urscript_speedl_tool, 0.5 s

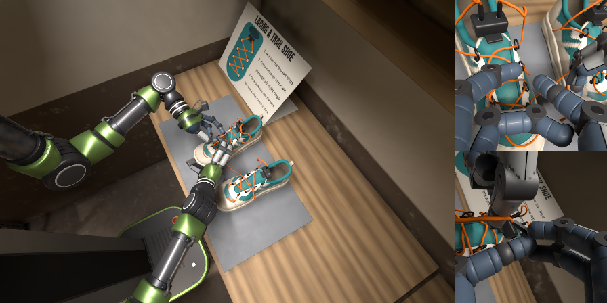R -4 623 313, 42 -10 90, 32 -92 -25, 0, tips 0 -4 129, 12 6 132, -12 3 131. L -29 643 348, 75 64 -16, -1 -23 -97, 0, tips 0 10 146, 12 -18 146, -12 22 98. Base. Camera 800, 0 91 41, 100 0 0

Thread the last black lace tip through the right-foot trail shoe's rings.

speedl(in_tool([-0.123, 0.002, -0.013, -0.34, -0.33, 0.12]), a=5) # right
rq_move(254) # right
set_thumb([0.000, 0.002, -0.003]) # right
set_index([0.000, 0.000, 0.000]) # right
set_middle([0.000, -0.003, -0.002]) # right
speedl(in_tool([0.013, 0.048, 0.065, -0.25, 0.05, 0.20]), a=5) # left
rq_move(255) # left
set_thumb([0.000, 0.000, 0.000]) # left
set_index([0.000, 0.000, 0.000]) # left
set_middle([0.000, 0.000, 0.000]) # left
set_base([0.000, 0.000, 0.000])
